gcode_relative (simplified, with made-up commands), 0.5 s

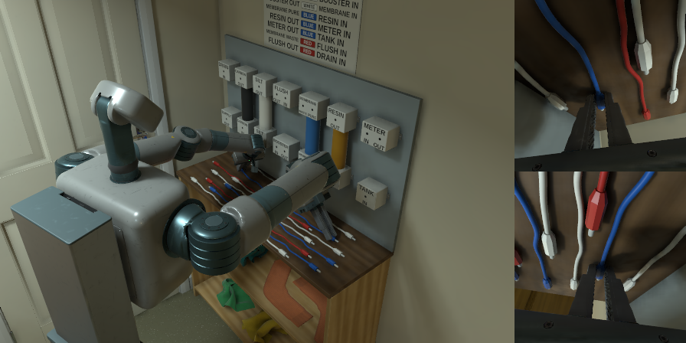R 691 -223 18, -13 -63 -77, 98 -20 0, 14. L 889 330 17, 33 55 -76, -86 52 0, 15. Base. Camera -459 -746 1042, 69 50 -52, 58 -81 -2

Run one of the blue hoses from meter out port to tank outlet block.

T1 G91 G1 X-11.6 Y3.7 Z19.3 A-1.6 B0.6 C0.5 S0.0
T2 G91 G1 X-13.3 Y1.6 Z19.7 A2.2 B-0.8 C-0.5 S0.0
